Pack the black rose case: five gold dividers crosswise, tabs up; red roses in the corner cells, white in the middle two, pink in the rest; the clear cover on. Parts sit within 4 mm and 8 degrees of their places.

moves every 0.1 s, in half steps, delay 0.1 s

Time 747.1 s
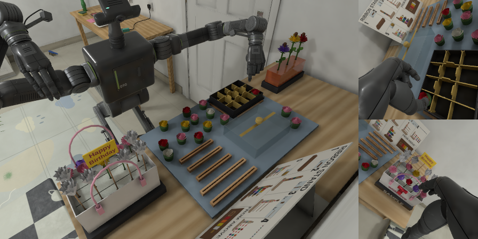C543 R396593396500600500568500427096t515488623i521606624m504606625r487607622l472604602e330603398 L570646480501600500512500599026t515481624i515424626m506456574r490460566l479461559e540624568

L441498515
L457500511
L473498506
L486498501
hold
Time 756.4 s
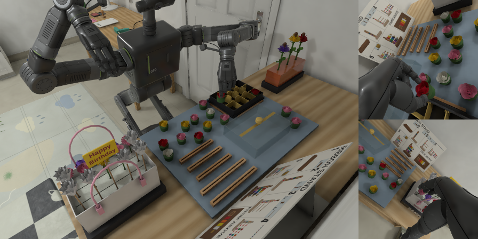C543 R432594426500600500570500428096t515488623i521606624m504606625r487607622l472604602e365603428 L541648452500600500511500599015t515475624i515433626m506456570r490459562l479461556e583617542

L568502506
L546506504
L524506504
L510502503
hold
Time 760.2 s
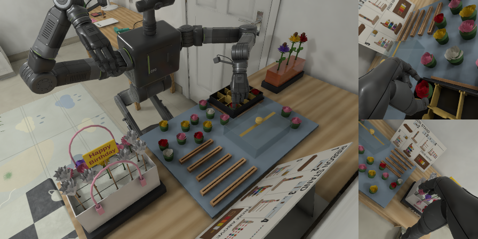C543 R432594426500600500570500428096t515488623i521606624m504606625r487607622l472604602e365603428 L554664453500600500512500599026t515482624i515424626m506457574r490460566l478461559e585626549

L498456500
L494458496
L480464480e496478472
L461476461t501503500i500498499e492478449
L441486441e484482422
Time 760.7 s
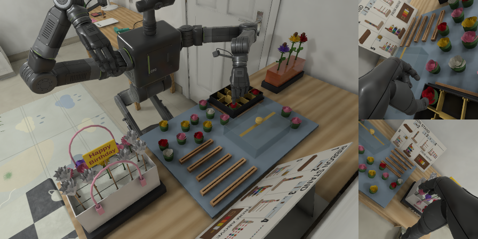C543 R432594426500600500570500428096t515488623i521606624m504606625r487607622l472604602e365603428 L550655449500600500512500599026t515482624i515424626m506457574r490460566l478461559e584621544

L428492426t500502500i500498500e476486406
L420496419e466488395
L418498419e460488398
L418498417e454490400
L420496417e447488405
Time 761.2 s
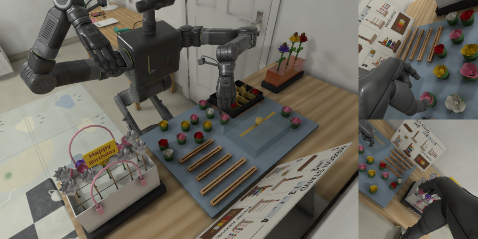C543 R432594426500600500570500428096t515488623i521606624m504606625r487607622l472604602e365603428 L531654429500600500512500599030t515484624i515422625m506457574r490460566l478461559e575617519

L422498421
L426498426
L435502437
L448508448
L467512467
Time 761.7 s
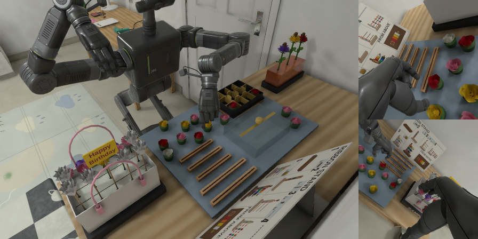C543 R432594426500600500570500428096t515488623i521606624m504606625r487607622l472604602e365603428 L514655411500600500512500599030t515484624i515422625m506457574r490460566l478461559e561617500

L483514483
L494508496
hold
hold
hold
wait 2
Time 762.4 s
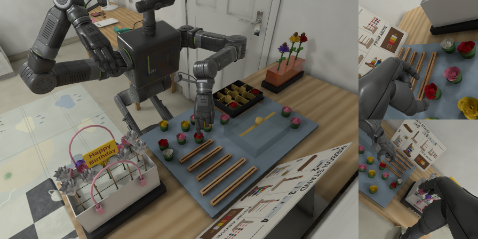C543 R432594426500600500570500428096t515488623i521606624m504606625r487607622l472604602e366603428 L511657409500600500512500599030t515484624i515422625m506457574r490460566l478461559e559618498

hold
L502498502
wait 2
L502496504
hold
L500498504
L496508504
L494520504
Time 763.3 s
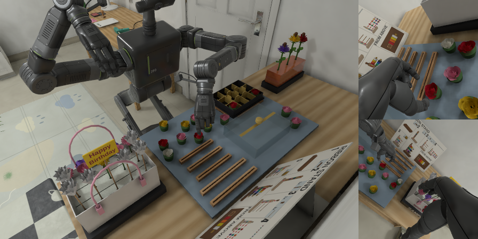C543 R432594426500600500570500428096t515488623i521606624m504606625r487607622l472604602e366603428 L512657409500600500512500599030t515484624i515422625m506457574r490460566l478461559e559618498

L494532504e500512500
L496536504t500497500i500503500e500514498
L500532504t500495500i500505500e500514498
L500522502t500495500i500505500e500512498
L502508502t500496500i500505500
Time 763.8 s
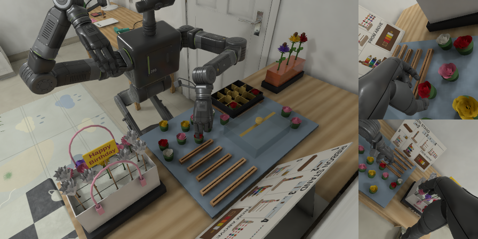C543 R432594426500600500570500428096t515488623i521606624m504606625r487607622l472604602e366603428 L511665409500600500512500599024t515481624i515425626m506457574r490460566l478461559e559621498

Lt500496500i500505500
Li500505500
L500498502t500497500i500505500
Lt500496500i500506500
Lt500499500i500502500
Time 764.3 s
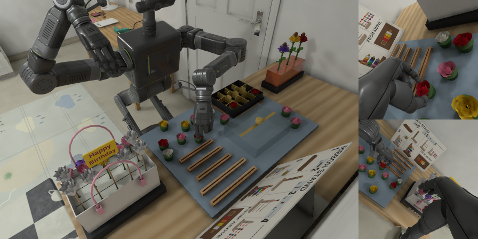C543 R432594426500600500570500428096t515488623i521606624m504606625r487607622l472604602e366603428 L511666409500600500512500599017t515476624i515432626m506457573r490460565l479461559e560622498

Lt500497499i500503499m500500498r500500499l501500499
Lt500495499i500506498m500500497r500500498l501500498
Lr500500497
L500488504i500505499m500500498l500500498
L500472504
L502448506
L505426508m500500499r500499499
L518420528
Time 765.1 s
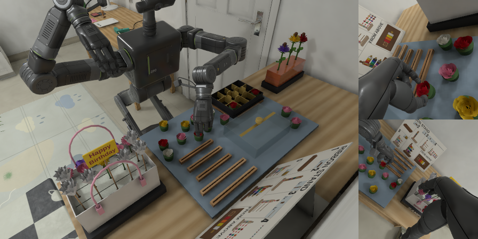C543 R432594426500600500570500428096t515488623i521606624m504606625r487607622l472604602e366603428 L511660409500600500512500599016t515476624i515433625m506456570r490460563l479461556e559618498

L534432553e533468541
L550456578e553480565
L560476595e563492583
L566492604e566504596
L567496608e562508603
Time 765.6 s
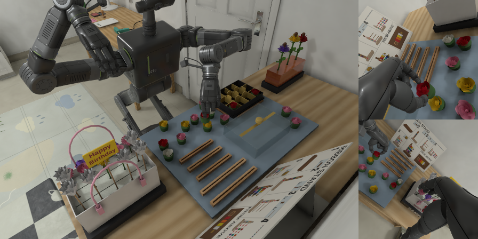C543 R432594426500600500570500428096t515488623i521606624m504606625r487607622l472604602e366603428 L519648422500600499512501599016t515476624i515433625m506456570r490459562l479461556e569613510

L567500608e554512607
L568498606e547514612
L567500608e537514613
L568500606e530514621
L568498606e520514622
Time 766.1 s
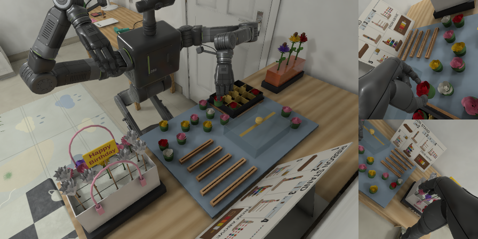C543 R432594426500600500570500428096t515488623i521606624m504606625r487607622l472604602e365603428 L538648451500600499512501599016t515476624i515434625m506456570r490459562l479461556e583617543

L566498606e512518625
L567498608e502518629
L568498606e490514624
L566498604e482516623
L564500604e472512618
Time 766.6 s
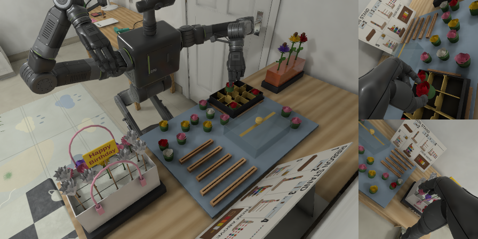C543 R432593426500600500570500428096t515488623i521606624m504606625r487607622l472604602e365603428 L553648474500600499512501599015t515476624i515434625m506456570r490459562l479461556e584620568

L558500595
L552498580
L539504561
L527506538
L514506521
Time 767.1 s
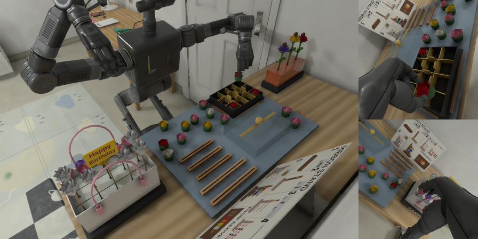C543 R432593427500600500570500428096t515488623i521606624m504606625r487607622l472604602e365603428 L567649496500600499512501599015t515476624i515434625m506456570r490459562l479461556e576623595

L505502508
hold
hold
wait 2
L500500498
L500500496
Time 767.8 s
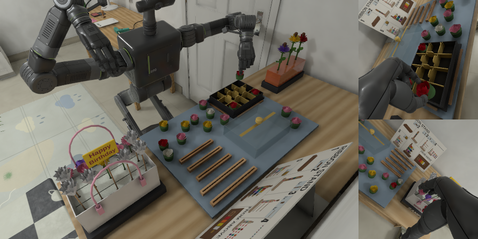C543 R432593427500600500570500428096t515488623i521606624m504606625r487607622l472604602e365603428 L569649498500600500512500599015t515476624i515434625m506456570r490459562l479461556e576624596

hold
hold
hold
L498510502
L498524502
